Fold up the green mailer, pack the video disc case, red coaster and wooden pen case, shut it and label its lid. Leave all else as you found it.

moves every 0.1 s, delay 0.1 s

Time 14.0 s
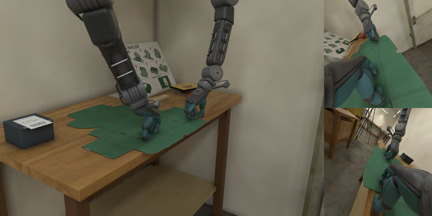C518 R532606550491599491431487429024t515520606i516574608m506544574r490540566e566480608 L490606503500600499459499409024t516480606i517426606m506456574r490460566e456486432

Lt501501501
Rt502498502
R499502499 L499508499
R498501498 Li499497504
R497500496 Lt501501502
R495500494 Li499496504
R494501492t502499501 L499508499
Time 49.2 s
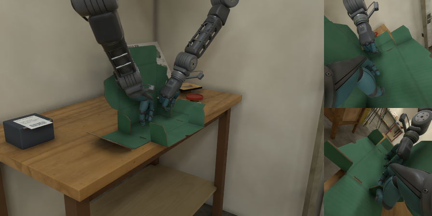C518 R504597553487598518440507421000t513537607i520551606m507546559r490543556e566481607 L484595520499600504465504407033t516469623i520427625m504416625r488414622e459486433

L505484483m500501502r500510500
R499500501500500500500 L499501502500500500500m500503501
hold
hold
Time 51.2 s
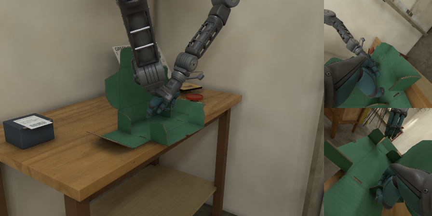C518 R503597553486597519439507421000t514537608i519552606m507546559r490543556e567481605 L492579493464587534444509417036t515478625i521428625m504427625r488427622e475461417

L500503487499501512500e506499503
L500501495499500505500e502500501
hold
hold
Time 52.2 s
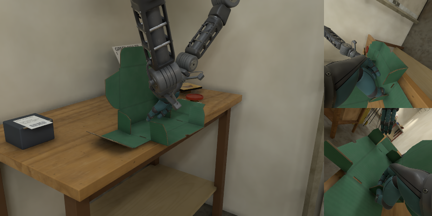C518 R503597553486597519439507421000t514537608i519552606m507546559r490543556e567481605 L493580486449579534442497418036t515478625i521428625m504427625r488427622e479459419

hold
L499506501501500502500t500493500i500504500m500505500r500505500
L500512502502500505500
L501516503503500506500t500494500i500504500m500505500r500505500
L501517502503499506500t500495500i500504500m500505500r500505500
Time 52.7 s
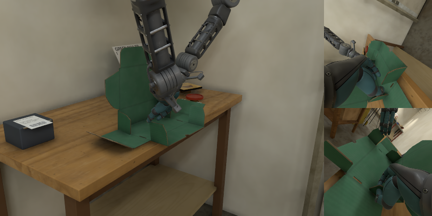C518 R503597553486597519439507421000t514537608i519552606m507546559r490543556e567481605 L493582487447577535442497418027t515473625i521431625m504431625r488430622e480462421

L500517501503499505500t500496500i500504500m500505500r500505500
L500514501502499505500t500496500i500505500m500505500r500505500
L499509501t500495500i500505500m500505500r500505500
Lt500495500i500505500m500505500r500505500
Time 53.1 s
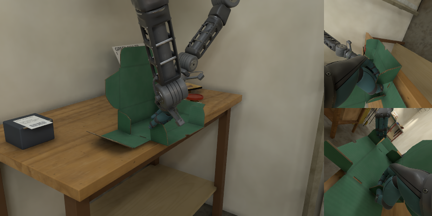C518 R503597553486597519439507421000t514537608i519552606m507546559r490543556e567481605 L493588487441571537444496418016t515468625i521436625m504437625r488437622e482468427

L499501501500499500500t500495500i500505500m500505500r500505500
Lt500495500i500505500m500505500r500505500
L500500501499499501500t500495500i500505500m500505500r500505500
L498500501t500494500i500505500m500505500r500505500
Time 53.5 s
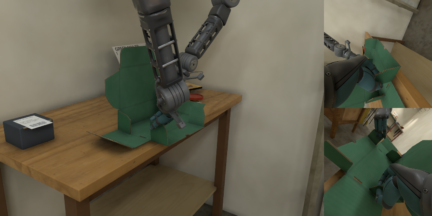C518 R503597553486597519439507421000t514538608i519552606m507546559r490543556e567481605 L493589488440571536444495417004t515462625i521442625m504443625r488443622e483469428

L496499504497499498500t500498500i500505500m500501500r500505500
L492499506495499495500t500495498i500502499m500501499r500505500
L488499511492499491500t500490496i499503498m500503498
L484500514490499489500t501485494i499505497m500504498
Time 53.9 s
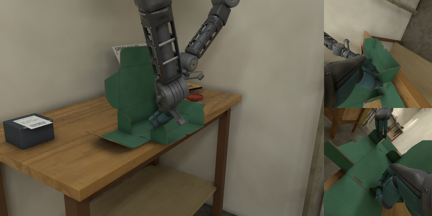C518 R503597553486597519439507421000t514537608i519552606m507546559r490543556e567481605 L493589488441574533445493417000t516461625i521446626m504446626r488449622e484467427

L481500515491499489500t501485494i499506497
L481502514493499491500i500506498m501505498
L482505514t501486495i500505498
L483508514500500500500
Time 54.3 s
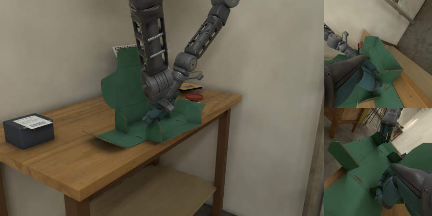C518 R503597553486597519439507421000t514537608i519552606m507546559r490543556e566481606 L487590492452585522445491417000t515460624i521447625m504445626r487450622e481466424

L484513512505500507500
L485516511509500512500
L490517508510499515500
L492516507510498515500
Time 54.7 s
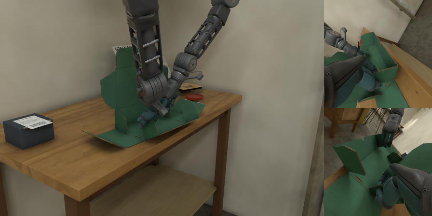C518 R503597553487597519439507421000t514537608i519552606m507546559r490543556e566481606 L483593497447581526445491417000t514460624i521447624m505445626r487450622e480470427

L496513506508498513500r500498500
L498509504506499511500
L499505502503499507500i499506498m500502499
Lr500502500
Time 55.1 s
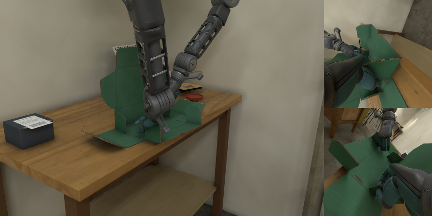C518 R503597553487597519439507421000t514537608i519552606m507546559r490543556e566481606 L480598499433566534449491415000t514455623i521447625m505448625r488449622e482478436

hold
hold
L498500500t502493497i500504498m500501499r500499500
R503513506 L498499499t502504500i500496500m500494500r500491500
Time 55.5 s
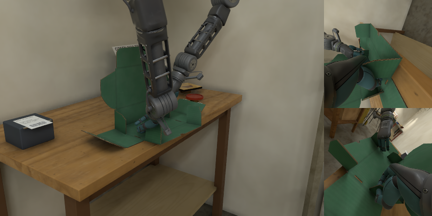C518 R503597553487597519439507421000t514537608i519552606m507546559r490543556e566481606 L480598499431564533449490414000t514455623i521447625m504447625r488451622e483478438

L498497498t501516501i500487501m500487501r500484500
R503513505 L499496497t501520502i500486501m500486501r500482501
L501495496500501500500t500515501r500489500
R503514504 L503494496
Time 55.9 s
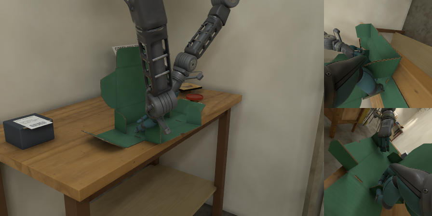C518 R503597553486597519439507421000t514537608i519552606m507546559r490543556e566481605 L480597499431564534449490414022t515471624i521434625m504434626r487434623e483477437

L505493493500502499500r500499499
L507493490499502497500
L508492487499503497500
L509492488499504497500
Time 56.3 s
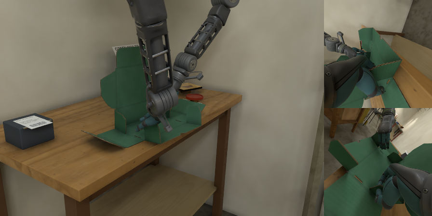C518 R503597553486597519439507421000t514537608i519552606m507546559r490543556e566481605 L482594496434566535447491416028t515475624i521432626m504432626r487431622e483474433

L510492488499504497500
L509492488498504497500
L508493489499503497500
L506495491499502498500
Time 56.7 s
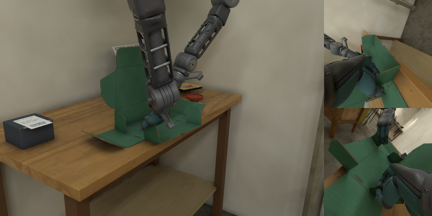C518 R503597553486597519439507421000t514537608i519552606m507546559r490543556e566481605 L487591491438569537442492419028t515475624i521432626m504432626r487431621e482470429

L503497495
hold
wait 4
L500500498
hold
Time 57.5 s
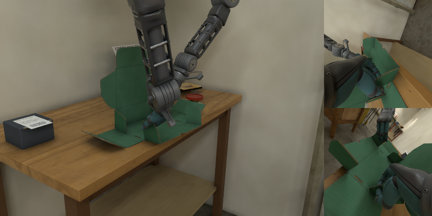C518 R503597553486597519439507421000t514537608i519552606m507546559r490543556e566481605 L488590490440570538441492420028t515475624i521432626m504432626r487431621e481469427

hold
hold
L499500498500501500500t500495500i500506500m500506500r500505500
L498500497
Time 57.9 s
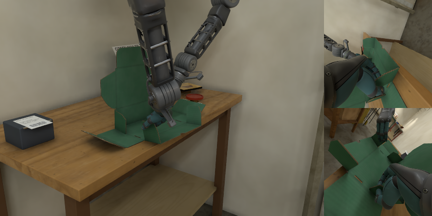C518 R503597553486597519439507421000t514537608i519552606m507546559r490543556e566481605 L488590489440570538441492420028t515475624i521432626m504432626r487432621e481469427

L498500497501501499500i500506500m500506500r500505500
L498500498501501499500t500496501i500506500m500506500r500505500
Lt500497501i500506500m500506500r500505500
Lt500495500i500506500m500506500r500505500
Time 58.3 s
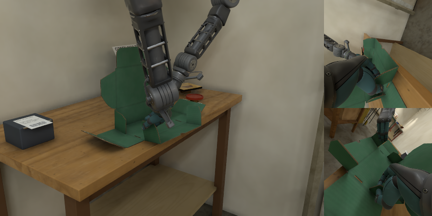C518 R503597553486597519439507421000t514537608i519552606m507546559r490543556e566481605 L488590489441571539440494420013t515469625i521440626m504441626r487439622e480469426

L499500499t500493499i500506499m500506499r500505500
Lt500493499i500506499m500506499r500505500
Li500505500r500505500
Lt500498499i500501500m499500500r500507500
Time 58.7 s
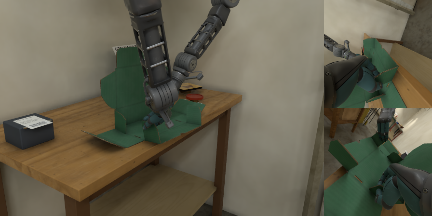C518 R503597553486597519439507421000t514537608i519552606m507546559r490543556e566481605 L487590489441571539440494421001t515463625i521447626m504448625r487445622e479469426

L499500500499500499500t501490496i499505497m500501498
L497500501498500497500t501483494i499508496m500503498
L494500505494500494500t502483494i499509496m501504498r501503499
L491499509490499491500t502483494i499510496r501504498
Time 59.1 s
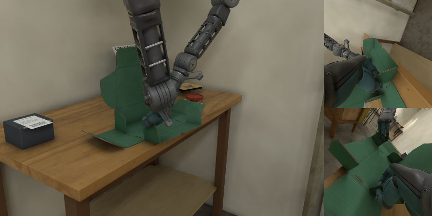C518 R503597553486597519439507421000t514537608i519551606m507546559r490543556e566481605 L487590489443573538439494421000t515461624i521447625m504448624r487450622e479469425

L488500511489499489500m500504498
L486501512490499490500
L485503512493499493500r500503499
L485504512496499495500
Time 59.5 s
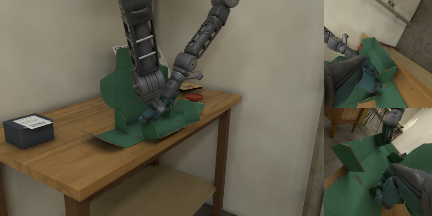C518 R503597553487597519439507421000t514537608i519551606m507546559r490543556e566481605 L484590492454585526439491421000t515462624i520449625m504449624r487451622e476466422

L485506511
L486507510500500500500
hold
L493504503
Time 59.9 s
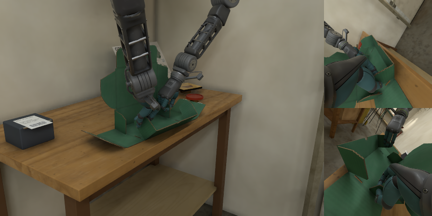C518 R503597553487597519439507421000t514537608i519551606m507546559r490543556e566481606 L480591496456587524439491421000t516462624i520449625m504449624r487452622e473469422

hold
hold
hold
L494505503503500505500
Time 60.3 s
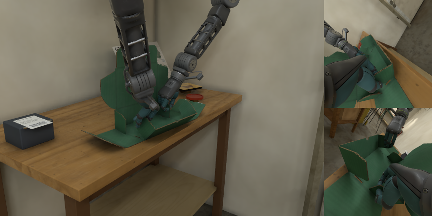C518 R503597553487597519439507421000t514537608i519551606m507546559r490543556e566481606 L480591496456587524439491421000t516462624i520449625m504449624r487452622e473469422

L492509505507500508500t501484494i500507497m500503499r501502499
L490512506509499511500
L490514506509499512500t501485494
L492514506509499512500e506517520
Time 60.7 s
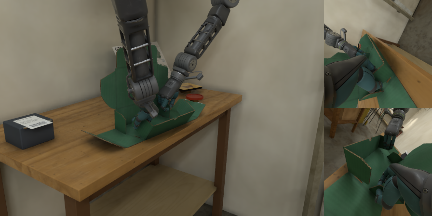C518 R503597553487597519439507421000t514537608i519551606m507546559r490543556e566481605 L478593498448579531440492420000t515462624i521448625m503449625r488452622e474471425

L493514506508499512500e504518520
L494512505507498511500t501485495i499506498m501502499
L496510505506498509500
L495509503503499506500t502485495i500507498m501503499
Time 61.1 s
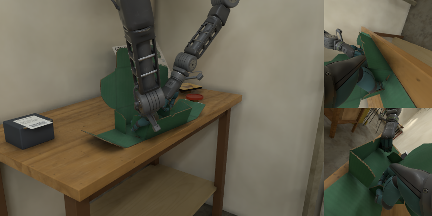C518 R503597553487597519439507421000t514537608i519551606m507546559r490543556e566481605 L476597500437568538443492418000t515462624i520449625m504449624r487451622e477477432

hold
hold
hold
Lt501492498i499503499m500502499r500501500
Lt499500500i499500500m500501500r500499500
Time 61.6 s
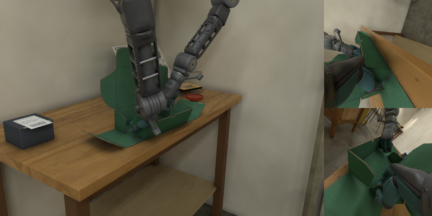C518 R503597553487597519439507421000t514537608i519551606m507546559r490543556e566481605 L476598500435565538443491418000t514462624i521450625m505449625r488451622e478479434

L496503501t500502500i500498500m500498500r500498500
L495502501501500502500t500504500i501495500m500495500r500495500
L495500501t501511500i501486500m500487500r500482501
L494500502t501517500i500483501m500485501r500485500
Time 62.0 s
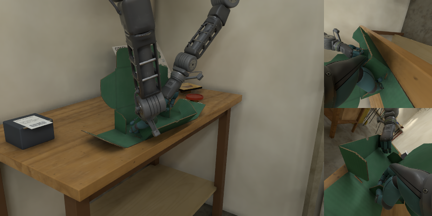C518 R503597553487597519439507421000t514537608i519551606m507546559r490543556e566481605 L475599501434564539443491418004t514465624i521447625m504445624r487447622e477479434

L492500504t501516500m500488501r501491499
L489500506t501512499r500494499
L486500508i500498500
L485501509
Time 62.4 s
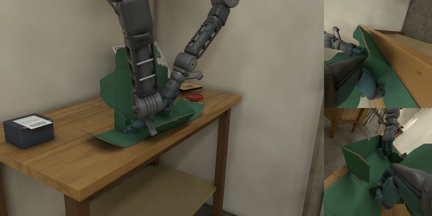C518 R503597553487597519439507421000t514537608i519551606m507546559r490543556e566481605 L472598502434564539443491418037t515483624i521432626m504431625r488432621e477480434

L485502510501500501500t500499500
L485503510501500502500t500498501
L486504510t500496501
L487505509502500502500t500496501
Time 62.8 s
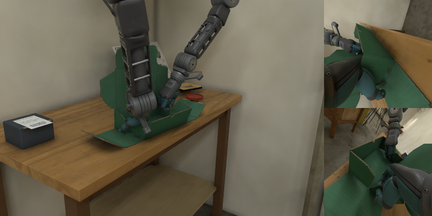C518 R502597553487597519439507421000t514537608i519551606m507546559r490543556e566481605 L467598506433564539444491418037t516483624i521431625m504431625r487430621e475481434

L489506508502500503500t500496501
L491506506502500503500t499496500
L494505502
L496504499t499497500
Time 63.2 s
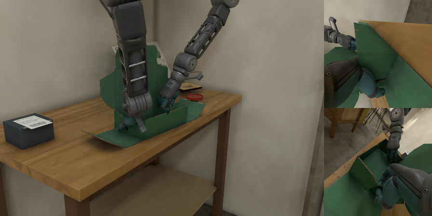C518 R502597553487597519439507421000t514537608i519551606m507546559r490543556e566481605 L464599510433564539444491418033t515479625i521431625m504431625r487430621e474482436

hold
Lt500498500
hold
Li500505500m500505500r500504500
L498503498503501503500
L498502499i500506500m500505500r500504500
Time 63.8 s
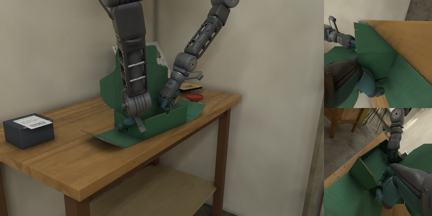C518 R502597553487597519439507421000t514537608i519551606m507546559r490543556e566481605 L464599510433564538444491417030t515477625i521432626m504432626r487431621e474483436

L498502499503502503500i500506500m500505500r500504500
L498502500503502503500i500506500m500505500r500504500
L497502500503502503500i500506500m500505500r500504500
Li500506500m500506500r500504500
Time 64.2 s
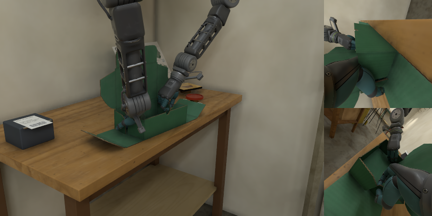C518 R502597553487597519439507421000t514537608i519551606m507546559r490543556e566481605 L463599511433563540443492418022t515477624i521440626m504439626r487437621e473483436

L498502499503501503500i500506500m500506500r500504500
Li500506500m500506500r500505500
Lt500497500i500502500m500501500r500507500
L498502498502502502500t501487497i499506497m500502498r500509500
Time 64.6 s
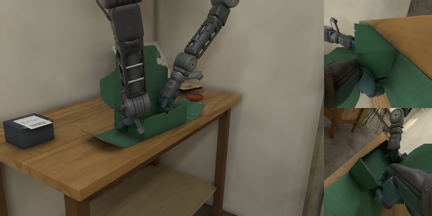C518 R502597553487597519439507421000t514537608i519551606m507546559r490543556e566481605 L463599511433561542443493418015t515476624i521447626m504446626r487442621e473483436

Lt502473492i498513493m500505496
Lt504464485i498516490m500509495
L499502498502501503500t504468485i499518488m500508496r501506497
Lt504467484i498521488m501508497r502508496
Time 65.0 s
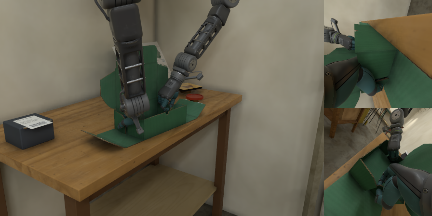C518 R502597553487597519439507421000t514537608i519551606m507546559r490543556e566481605 L463599511433561543442493419000t515466622i520453624m504451623r487449622e472484436

hold
L499502498503501502500i498520489m500508496r501506497
hold
Lt504466483
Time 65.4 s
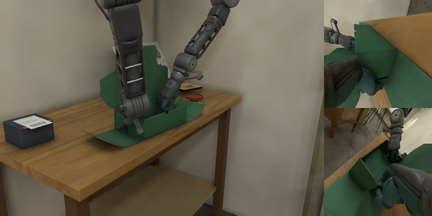C518 R502597553487597519439507421000t514537608i519551606m507546559r490543556e566481605 L463599511433561543442493419000t516466623i521454624m505452623r488451621e472484436

R504513504t505519489i502490494m500500502
R504511504t502507497i501496498m500500501 L499502498502500503500
R504509504t500499500i500501500
R504506505t500497500i499503500 L499502498502499503500
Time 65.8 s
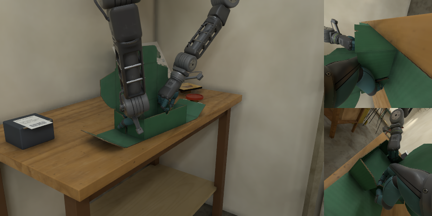C518 R502597553487597519439507421000t514536608i520551606m507546559r490543556e566481605 L463599511434561543441493419000t515466623i520454624m502451623r487451621e472483436

R504503505t500495500i499506500m500500501 L499502498502499503500
R503499505t502489497i498515501m500499505r500498504 L498502498502499503500m503509495
R500493501t503488498i498513502m500499509r500498506 L498503498502499503500
R502486499t503494499i499509501m500497510r500499506 L498503498501498503500
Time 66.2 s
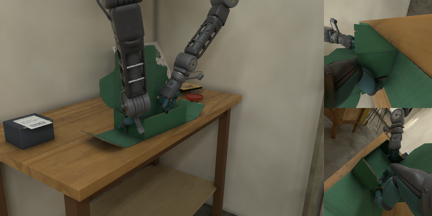C518 R504597554488598518439507421008t514529607i519559606m507545560r490542557e566481607 L463598511433561542442492419000t515465623i520453624m504452623r487451621e473483436

R504481498499500500500t502500501m499498508r500499506
R507478499497501499500i500502500m499500506 L499504499501499503500
R509477502494502499500t500502500m500501504
R514479509487504499500r500500501
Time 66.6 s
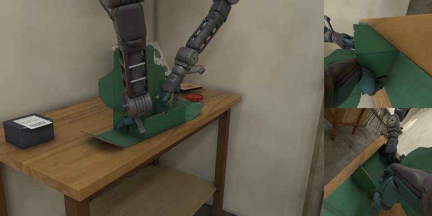C518 R505590553488598517439506421016t517524607i517568607m506543572r490540565e569477610 L463598511431560540444491417000t515465623i520454624m508452623r488452621e474483437

R519483516480506499500m500500501r500500501 L499504498
R523487524474508498500 L499504498501500502500
R527490527471509498500
R528495531472508501500
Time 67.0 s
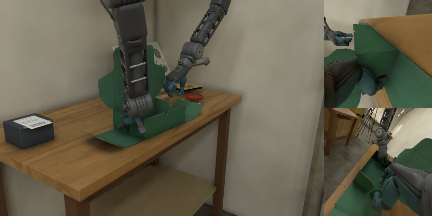C518 R512582558491599493433488426016t517525607i517569607m506543574r490540566e569468624 L463598511431560540444491417000t515465623i520454624m508452623r488452621e475483437

R530500533475507505500 Lt504467484m497509495
R531509536481504514500
R533517537488502521500
R529522532494500522500
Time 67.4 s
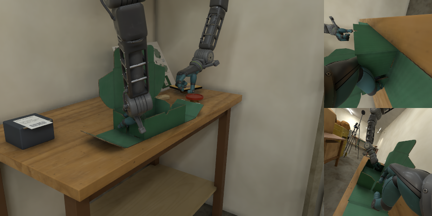C518 R524582570482590461429460441016t517525607i517569607m506543574r490540566e566465630 L463598512431560540444491417000t515465623i520454624m508452623r488452621e475483437

R522524526498500519500
R513523517500500514500 Lt505467484m498509494
R507520508500500508500
R502513502
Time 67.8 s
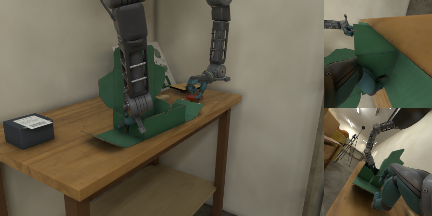C518 R532590581458580456442440445016t517525607i517569607m506543574r490540566e561479619 L463598511431560540444491417000t515465623i520454624m506452623r488452621e475483437

Lm502506496
R500502500
hold
hold
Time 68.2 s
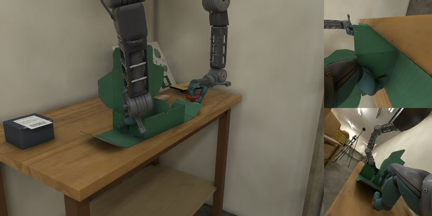C518 R533593582457579456444438444016t517525607i517569607m506543574r490540566e558483615 L463598511431560540445491417000t515465623i520453624m503453622r488453620e475483437

R494504497500499500500t501505500i500496501
R488508494500498500500
R482512492500498500500i500495500
R482512491500497500500i501495500 Lt504468484m502507496r501503499
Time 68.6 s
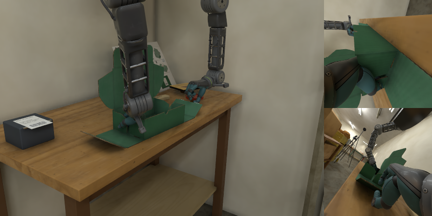C518 R530595580457579456445438444010t518529607i517565608m506543574r490540566e556485615 L463598511431560540445491417000t515465623i520453624m503453622r488453620e475483437

R485510493t500501500i501495500
R490506495t500502500i501495500
R496503498501499500500t500503500i501495500
Rt500503500i500495500
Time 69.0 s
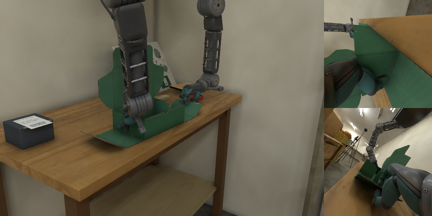C518 R525599578458579455447438442005t518532607i519559608m506543574r490540566e552489613 L463598511431560540445491417000t515465623i520453624m502453622r488453621e475483437

R500499500t500503500i500495500
R499497499t500503500i500495500 Lm503508495
R498490497501500498500t500503500i501495500
R496482495503500497500t500501499
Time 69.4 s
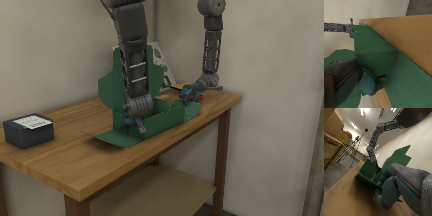C518 R524598578459579455447439441000t518535607i519554608m506543574r490540566e553488613 L463598511431560540445491417000t515465623i520453624m502453622r488453621e475483437

R493474492505500495500t500503497i500497497r500500499
R490471487507500494500t501507495i501493494m500500497r500500497
R486469483508500493500t501510494i502491493
R484470480508501493500i501493496m500500497r500500497
